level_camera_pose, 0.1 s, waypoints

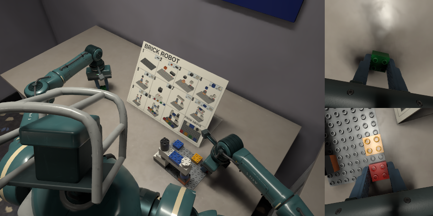R 155 829 452, -20 96 22, 68 -2 73, 33. L -312 837 896, 1 100 -1, -99 0 -17, 31. Base. Camera 856, -1 74 67, 100 2 0
R539707363480596522568498573033 L422709474501600499401500483031 B500500500

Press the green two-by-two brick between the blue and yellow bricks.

R539707363479596521568499573042 L422710474501600499402500482021
